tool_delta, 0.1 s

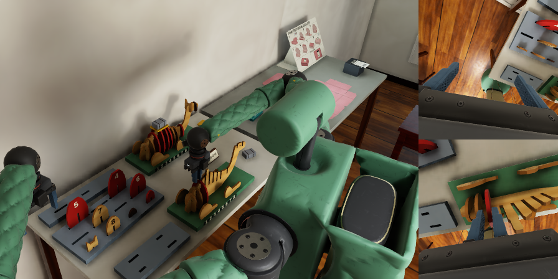R -4 1137 1265, 0 100 0, 63 0 78, 16. L -464 913 824, 0 100 0, 47 0 88, 110. Base. Camera 1296, 2 59 80, 100 -4 0

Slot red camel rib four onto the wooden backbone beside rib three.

R518490467500500507500 L499500499 B500500500
